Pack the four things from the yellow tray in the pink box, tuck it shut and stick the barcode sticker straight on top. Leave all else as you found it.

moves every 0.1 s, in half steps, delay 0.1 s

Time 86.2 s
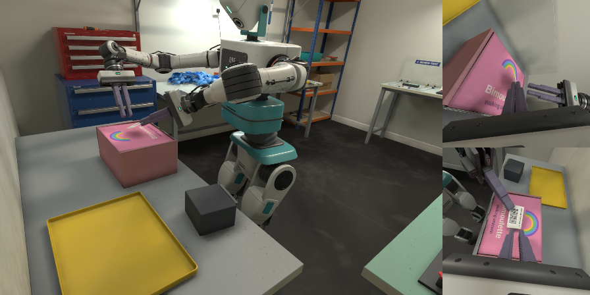C525 R418584489532582453421497439014e435545583 L433585478410542506458410510000e515531406

R530524474 L500524500
R523526478 L500520500
R512524486500498500500 L500512500
R504522493
R501520498
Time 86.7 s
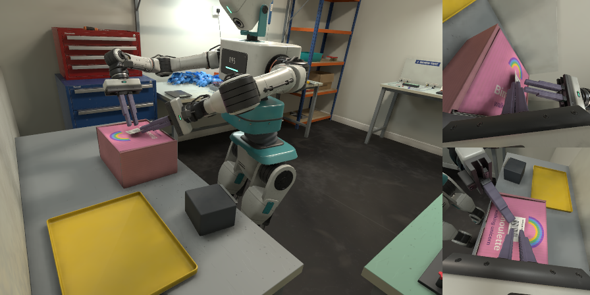C525 R424589483533582453421497439014e436549580 L433591478409541506460409511000e514536407

R500522500
R500520500
R498514501
R498508501
R498508501
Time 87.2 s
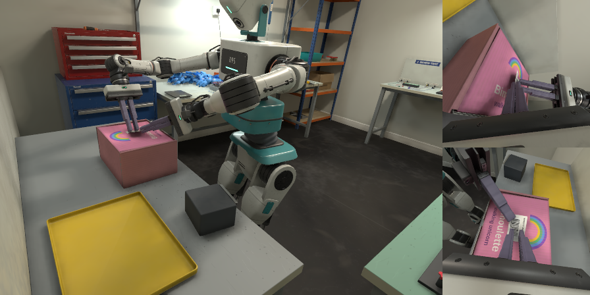C525 R425594482533582453421496439014e436551580 L433592478409541506460409511000e514536407

hold
hold
L501500498500500500512
hold
hold
hold
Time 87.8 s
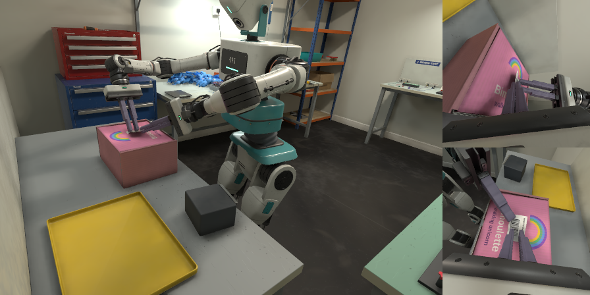C525 R425594482533582453421496439014e436551580 L433592478409541507460409511000e514536407

hold
hold
hold
hold
L502500499
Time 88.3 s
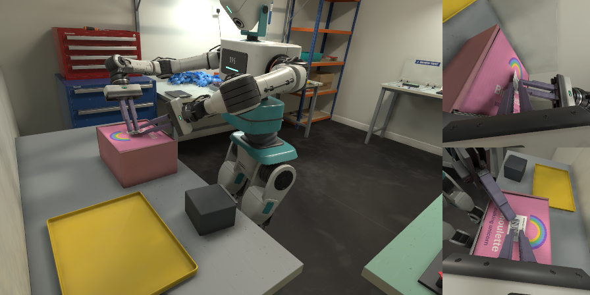C525 R425594482533582453421496439014e436551580 L434591478409540506460409511012e514536406

L508496500e500492500
R498504501 L522490497e507486494
R498496501 L538480495
R506490492 L538464488
R518486478 L527448479
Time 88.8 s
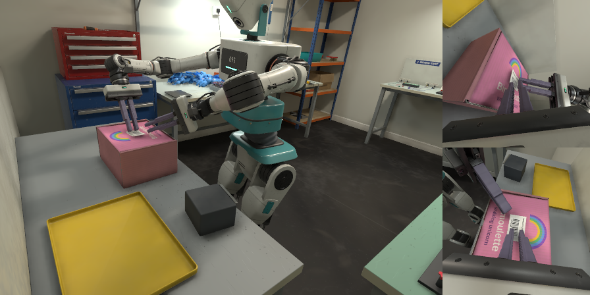C525 R425594482533582453421497439014e436551580 L440588477409541506460409511012e516534405

R523494472 L513436473
R516506478 L503432470
R509512489 L500436471e545446482
R501512496 L499448475
R499510498 L499466484
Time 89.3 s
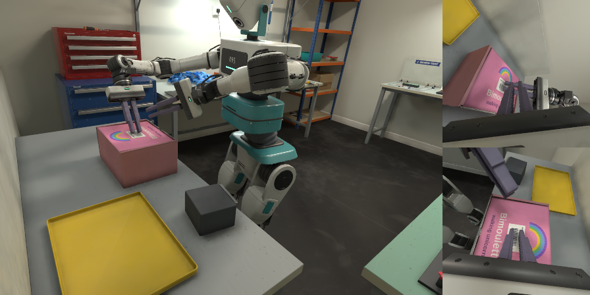C525 R429594477533582453421497439014e436551577 L442572470409541507460409511012e528522398

L500486492
R500502500
R500496500
R506490492
R518486478
